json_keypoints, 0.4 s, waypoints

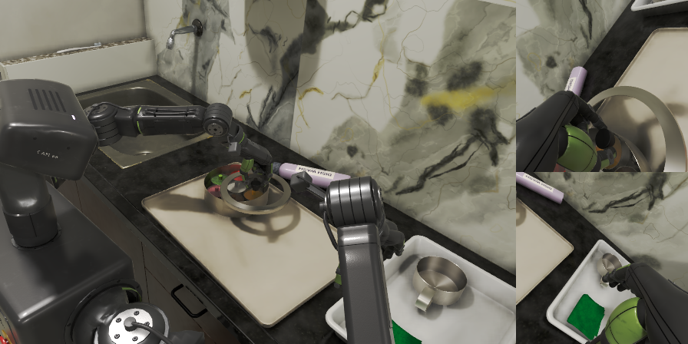R 406 -348 238, 0 0 -100, 100 0 0, 96, tips 15 -12 123, 21 106 124, 4 106 125, -13 107 122, -28 104 102. L 595 60 102, 0 0 -100, -86 52 0, 12, tips 15 -27 124, 16 -64 125, 7 -45 63, -10 -43 56, -22 -42 51. Base. Camera -123 -557 768, 63 54 -55, 68 -73 6
{"right": {"points": [406.2, -348.7, 357.8, 347.9, -348.4, 237.9, 463.9, -348.5, 237.6], "thumb": [14.9, -12.0, 123.1], "index": [21.1, 105.6, 124.2], "middle": [3.9, 106.3, 125.3], "ring": [-12.5, 106.7, 121.6], "little": [-28.1, 104.4, 102.2]}, "left": {"points": [594.9, 61.1, 221.7, 580.7, 68.8, 101.7, 608.4, 52.2, 101.7], "thumb": [15.3, -27.2, 123.9], "index": [15.8, -64.1, 125.2], "middle": [6.9, -44.8, 62.6], "ring": [-10.5, -42.7, 55.5], "little": [-22.1, -41.5, 50.8]}, "base": [0.0, 0.0, 0.000]}

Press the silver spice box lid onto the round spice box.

{"right": {"points": [406.2, -348.1, 358.8, 348.0, -347.8, 238.9, 464.0, -348.0, 238.7]}, "left": {"points": [602.7, 137.6, 222.6, 592.5, 141.6, 102.7, 610.6, 133.1, 102.5], "thumb": [17.2, -47.0, 118.2], "index": [18.1, -46.7, 119.4], "middle": [6.9, -45.0, 63.3], "ring": [-10.7, -43.0, 55.3], "little": [-21.6, -41.5, 50.7]}, "base": [-0.2, 0.0, 0.000]}
